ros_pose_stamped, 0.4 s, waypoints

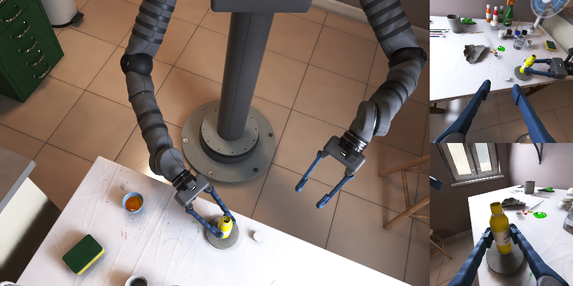R 725 -142 821, 72 65 -25, 67 -74 1, 36. L 680 83 940, 52 -52 -67, -70 -72 2, 52. Camera 1005 -249 1837, -48 8 -88, 6 100 6
right_pose: {position: {x: 0.7248, y: -0.1420, z: 0.8208}, orientation: {x: -0.737, y: -0.289, z: -0.572, w: 0.215}}
right_gripper: {position: 0.0357}
left_pose: {position: {x: 0.6800, y: 0.0832, z: 0.9400}, orientation: {x: 0.848, y: -0.340, z: 0.373, w: 0.160}}
left_gripper: {position: 0.0519}

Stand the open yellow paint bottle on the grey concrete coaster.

right_pose: {position: {x: 0.7248, y: -0.1424, z: 0.8082}, orientation: {x: -0.737, y: -0.289, z: -0.572, w: 0.214}}
right_gripper: {position: 0.0259}
left_pose: {position: {x: 0.6797, y: 0.0829, z: 0.9394}, orientation: {x: 0.848, y: -0.341, z: 0.373, w: 0.159}}
